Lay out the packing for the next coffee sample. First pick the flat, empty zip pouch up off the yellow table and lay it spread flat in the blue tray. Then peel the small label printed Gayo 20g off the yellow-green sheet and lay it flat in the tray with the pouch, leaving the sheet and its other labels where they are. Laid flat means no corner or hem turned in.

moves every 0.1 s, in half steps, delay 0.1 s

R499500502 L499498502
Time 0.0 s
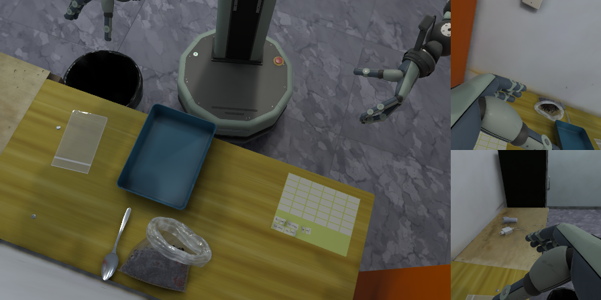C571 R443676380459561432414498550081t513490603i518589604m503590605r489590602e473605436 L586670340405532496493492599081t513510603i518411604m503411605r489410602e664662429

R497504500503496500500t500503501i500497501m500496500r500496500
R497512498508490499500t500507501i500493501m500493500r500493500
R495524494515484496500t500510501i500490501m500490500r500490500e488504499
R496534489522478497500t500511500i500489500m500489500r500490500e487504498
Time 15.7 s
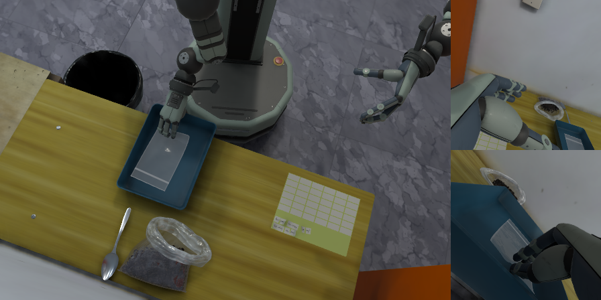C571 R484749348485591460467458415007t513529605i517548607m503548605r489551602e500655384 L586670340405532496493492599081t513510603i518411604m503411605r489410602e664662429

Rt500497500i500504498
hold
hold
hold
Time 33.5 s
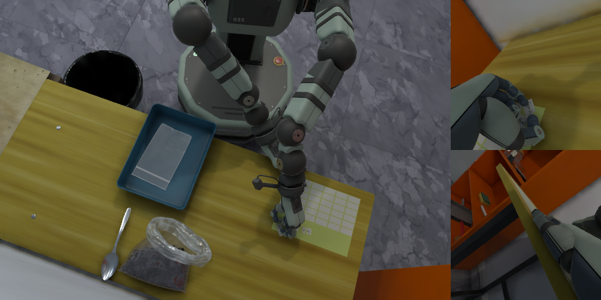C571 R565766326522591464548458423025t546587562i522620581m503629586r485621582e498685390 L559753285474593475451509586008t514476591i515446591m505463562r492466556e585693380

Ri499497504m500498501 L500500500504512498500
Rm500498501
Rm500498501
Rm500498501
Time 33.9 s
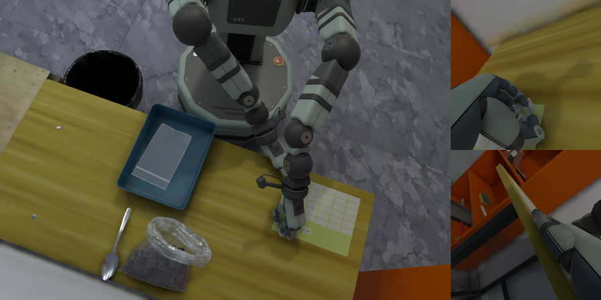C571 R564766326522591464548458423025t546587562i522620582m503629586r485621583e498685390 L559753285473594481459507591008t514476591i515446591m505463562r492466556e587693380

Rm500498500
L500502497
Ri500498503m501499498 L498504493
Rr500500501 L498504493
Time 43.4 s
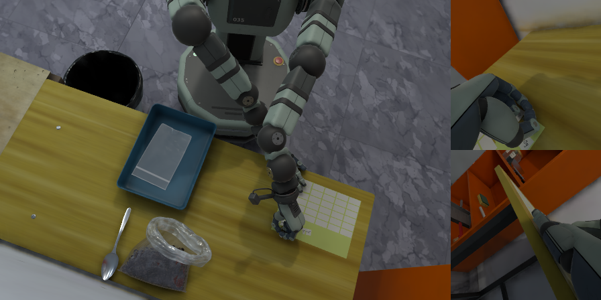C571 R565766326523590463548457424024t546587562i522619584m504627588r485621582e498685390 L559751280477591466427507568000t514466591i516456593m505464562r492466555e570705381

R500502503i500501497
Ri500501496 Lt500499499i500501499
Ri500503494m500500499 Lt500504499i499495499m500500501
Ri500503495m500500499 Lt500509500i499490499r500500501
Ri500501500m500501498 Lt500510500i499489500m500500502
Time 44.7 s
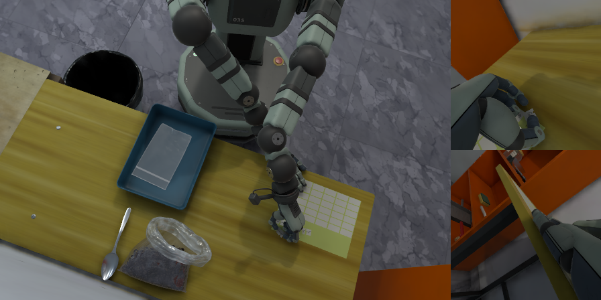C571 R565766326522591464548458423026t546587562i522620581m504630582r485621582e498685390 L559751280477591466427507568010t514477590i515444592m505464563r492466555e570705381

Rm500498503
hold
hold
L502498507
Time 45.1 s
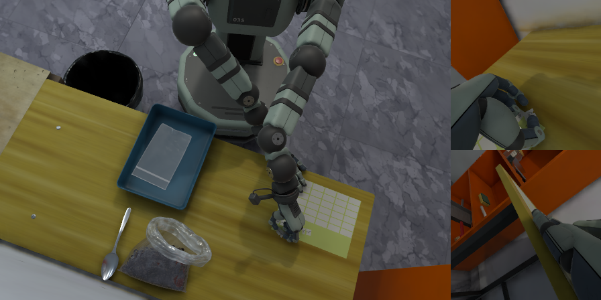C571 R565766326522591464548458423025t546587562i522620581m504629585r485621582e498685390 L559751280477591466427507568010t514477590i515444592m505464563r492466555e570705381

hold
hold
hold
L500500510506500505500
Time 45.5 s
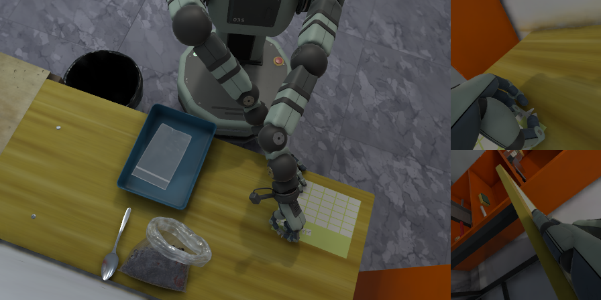C571 R565766326522591464548458423025t546587562i522620581m504629585r485621582e498685390 L559751281477591466427507568010t514477590i515444592m505464563r492466555e570703381

L498502516512500507500
L498504516511498508500
L496508512506500505500
L500508507
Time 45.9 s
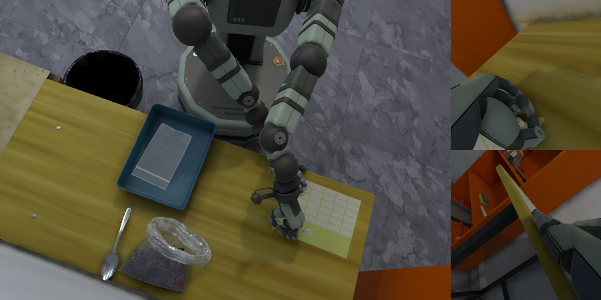C571 R565766326522591464548458423025t546587562i522620581m504629585r485621582e498685390 L558752283473592472426499567010t514477590i515444592m505464563r492466555e570704381

L502510504
L502510504
L499508504
L499504504
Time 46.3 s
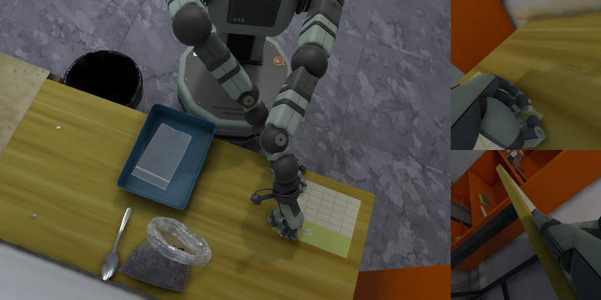C571 R565766326522591464548458423025t546587562i522620581m504629585r485621582e498685390 L558754283472592472427499568010t514477591i515445592m505464563r492466555e571704380

hold
hold
L498500506501504498500i499500500
L498498509502510497500
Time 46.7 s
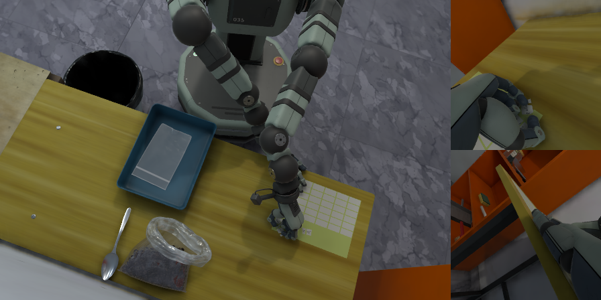C571 R565766326522591464548458423025t546587562i522620581m504629585r485621582e498685390 L558754283473592472427499568010t514477591i515445591m505464563r492466555e571705380

L498498509504518495500
L500496510501524496500
L500496507500518497500
hold
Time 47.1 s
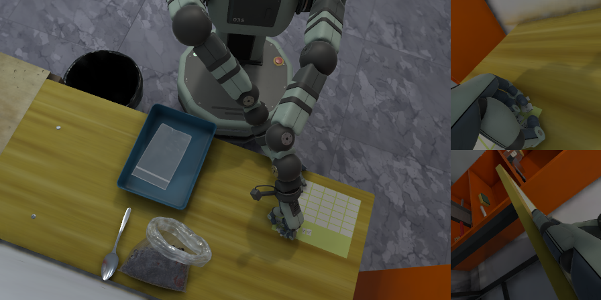C571 R565766326522591464548458423025t546587562i522620581m504629585r485621582e498685390 L558754284472593477436500577010t514477590i514444591m505464563r492466555e575700380

hold
hold
L503502502498504499500t500498500i500502500
L504504501497510498500m500500499
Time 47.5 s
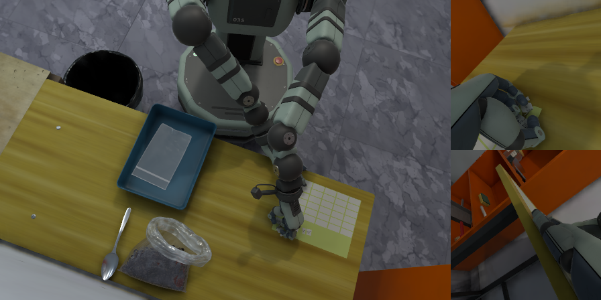C571 R565766326522591464548458423025t546587562i523620581m504629585r485621582e498685390 L558754284472593477437500578010t514477590i514444591m505464563r492466555e576698380

L506502499498510499500t501496499i501504499m500500498r500500499
L506502499502506501500t500498500i500502500m500499500r500500501
L505502496511504508500t500497500i501504500
L504502498519502514500i500503501m500500501r500500501
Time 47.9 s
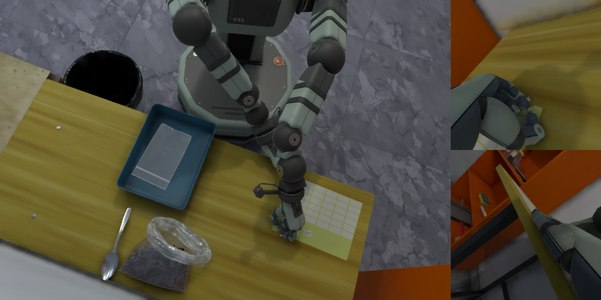C571 R565766326522591464548458423025t546587562i522620581m504629585r485621582e498685390 L559754284471593480442500582006t515474590i515448591m505463562r492466555e579697380

L502500501514500511500t500497500
Lt500501500i500499501
Lt500499499i500502500m500500499r500500499
Lt500496498i501505498m500500497r500500497
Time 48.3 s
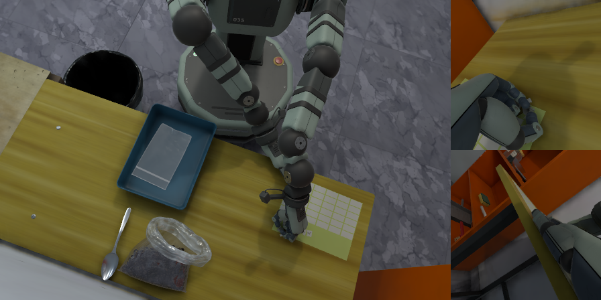C571 R565766326522591464548458423025t546587562i522620581m504629585r485621582e498685390 L559754283465593487443490581002t515472590i516451591m505464562r492466556e577702379

Lt500494498i501506498
Li501505498m500500497
Li500503499m500500497r500500498
L500500503t500499500i500501500r500500498
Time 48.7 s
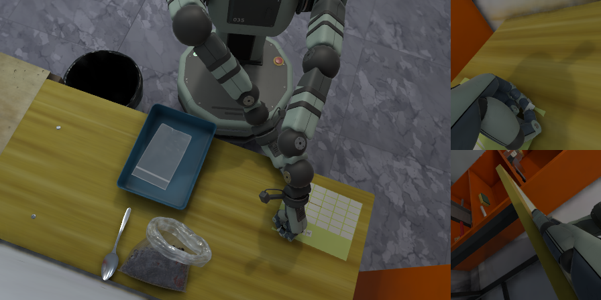C571 R565766326522591464548458423025t546587562i522620581m504629585r485621582e498685390 L559755283465593487443490581000t515469589i516455590m505464559r492466553e577702379

L500500503495500496500t500500501i500500501m500500497r500500498
L500498503487500490500r500499498
L500498503487500490500m500499500r500499499
L500498503m500500502r500499501
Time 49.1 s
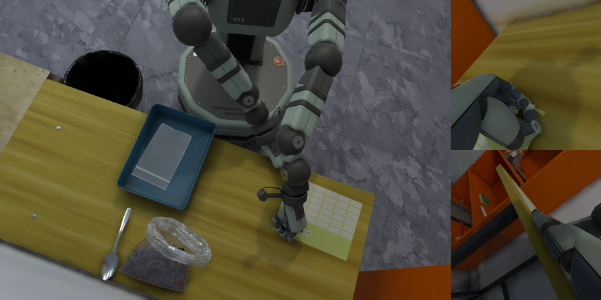C571 R565766326522591464548458423025t546587562i523620581m504629585r485621582e498685390 L559754283469593482443496582000t515469590i516455591m505463556r492466550e578700379

Lm500500503r500500502
Lm500500503
Li500501500
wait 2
L500494503497500500500t500498500i500502500m500500499
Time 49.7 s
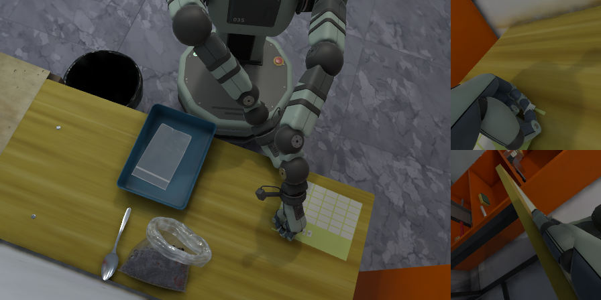C571 R565766326522591464548458423025t546587562i523620581m504629585r485621582e498685390 L559754283470593481442498582000t515469590i516455591m505463559r492465552e579699379

L502490501496500499500t500497499i500502499r500500499
L503486500494500495500m500500498r500500498
L502484501492500494500i500503499m500500498
L502478501492500494500m500500498
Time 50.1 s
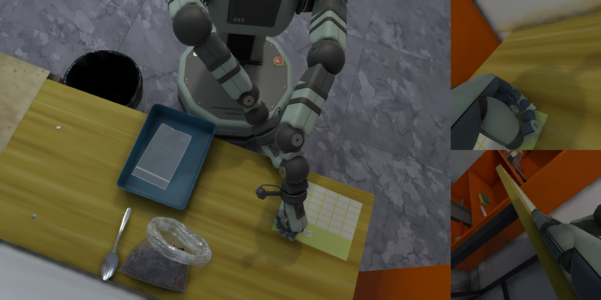C571 R565766326522591464548458423025t546587562i522620581m504629585r485621582e498685390 L559753282472593478443502582000t514468590i516456591m506463558r492465551e579698380

L502472501492500494500
L499470504492500494500t500498499m500500499r500499499
L497468508494500495500i500502499
L498478506
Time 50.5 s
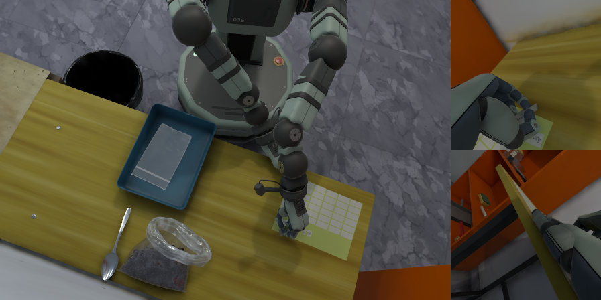C571 R565766326522591464548458423025t546587562i523620581m504629585r485621582e498685390 L560747282476593473443509581000t514468590i516457591m506463556r492465550e579694381

L499492504498500499500t500497499
L500498503t501497499
hold
L500498503
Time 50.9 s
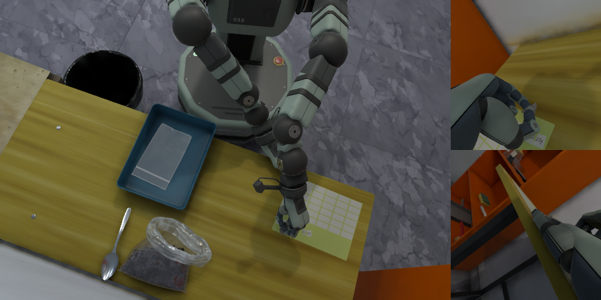C571 R565766326522591464548458423025t546587562i522620581m504629585r485621582e498685390 L559745282476593472443510581000t514468590i516457591m506463556r492464549e579692382

hold
L499500502
hold
hold
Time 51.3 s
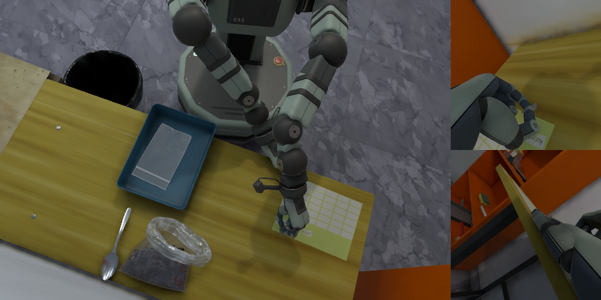C571 R565766326522591464548458423025t546587562i522620581m504629585r485621582e498685390 L559745282476593472443510581000t514468590i516457591m506463556r492464549e579693382

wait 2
L509494502
L517492500
L524492498
L526498499
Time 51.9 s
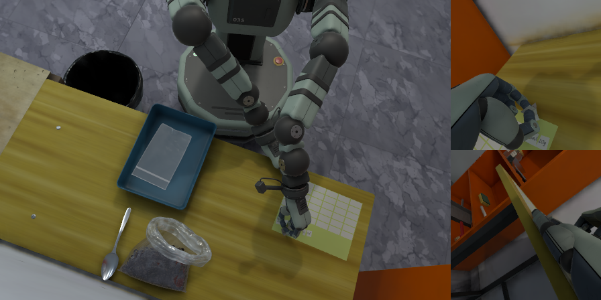C571 R565766326522591464548458423025t546587562i523620581m504629585r485621582e498685390 L561745282476593472443510581000t514468590i516457591m506463556r492464549e580692382

L521502498
L513506500
L508508496
L506508492
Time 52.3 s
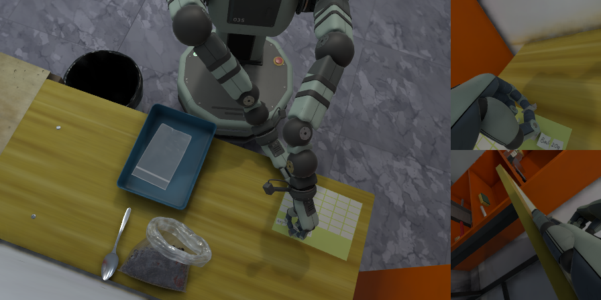C571 R565766326522591464548458423025t546587562i522620581m504629585r485621582e498685390 L565745281476593472443510581000t514468590i516457591m506463556r492464549e583692381

L501508488
L496506489
L486506495
L482502497
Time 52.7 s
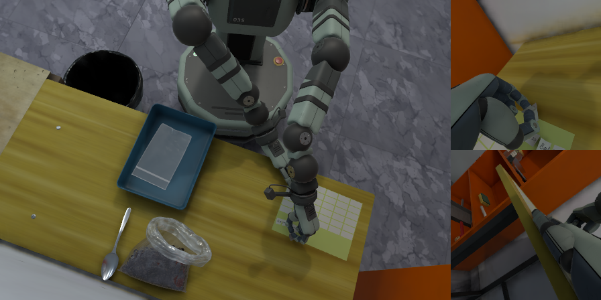C571 R565766326522591464548458423025t546587562i522620581m504629585r485621582e498685390 L566747279476593472443510581000t514468590i516457591m506463556r492464549e581696380

L487500500
hold
hold
hold
hold
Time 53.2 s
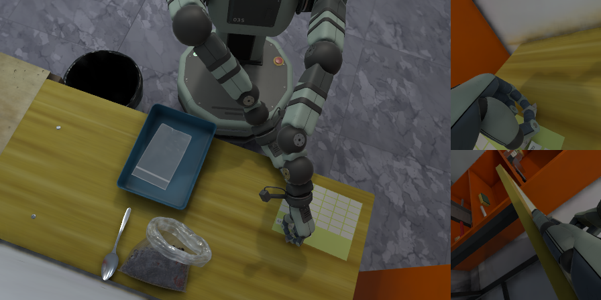C571 R565766326522591464548458423025t546587562i522620581m504629585r485621582e498685390 L563748278476593472443510581000t514468590i516457591m506463556r492464549e578699380

L492502504
L483504502
L477504508
L479502514
L486502519
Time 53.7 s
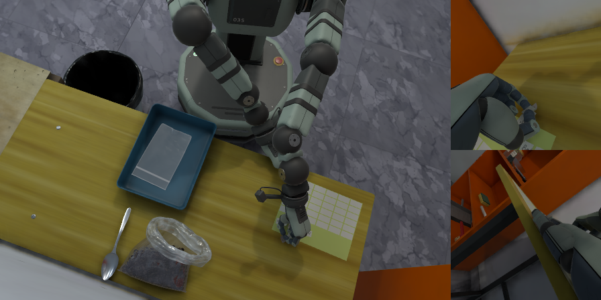C571 R565766326522591464548458423025t546587562i523620581m504629585r485621582e498685390 L560748278476593472443510581000t514468590i516457591m506463556r492464549e575701380

L490500520
L494500521
L497498518
L499498512
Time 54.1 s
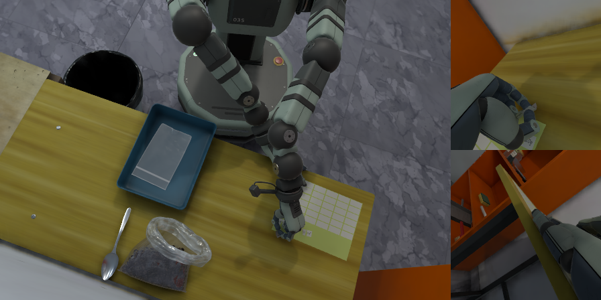C571 R565766326522591464548458423025t546587562i522620581m504629585r485621582e498685390 L557749281476593472443510581000t514468590i516457591m506463556r492464549e577696381

hold
hold
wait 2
L507498498
L514498491
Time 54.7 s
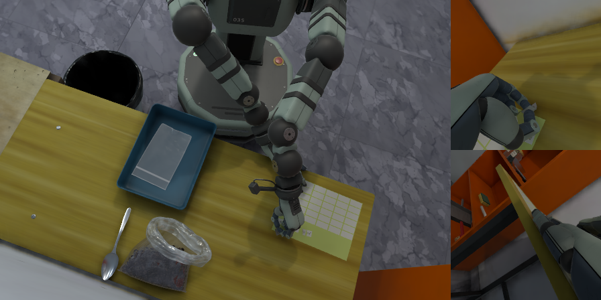C571 R565766326522591464548458423025t546587562i522620581m504629585r485621582e498685390 L557749282476593472443510581000t514468590i516457591m506463556r492464549e577695381

L521500488
L522504487
L520510490
L516510492
